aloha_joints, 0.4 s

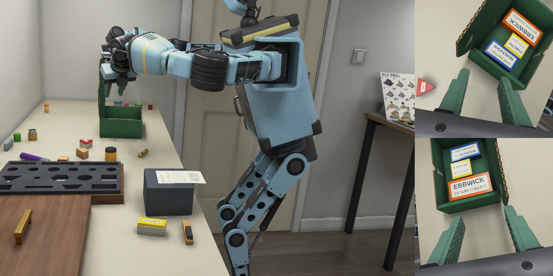R joints 105 32 -69 55 112 -89 -69, 629 -191 195, -6 63 -78, 100 7 -2, 52. L joints 107 51 -80 94 104 -63 -20, 576 188 189, 23 -56 -79, -87 -48 9, 38. Torso joints 447. Base. Camera 397 1507 434, -12 -95 -28, -99 10 9
[1.874, 0.887, -1.402, 1.641, 1.823, -1.093, -0.342, 0.34, 1.827, 0.550, -1.201, 0.957, 1.960, -1.552, -1.213, 0.47, 0.447, 0.000, 0.000, 0.000]

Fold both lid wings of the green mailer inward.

[1.813, 0.740, -1.265, 1.244, 2.029, -1.291, -0.950, 0.34, 1.879, 0.358, -1.159, 0.511, 1.993, -1.657, -1.451, 0.41, 0.448, 0.000, 0.000, 0.000]
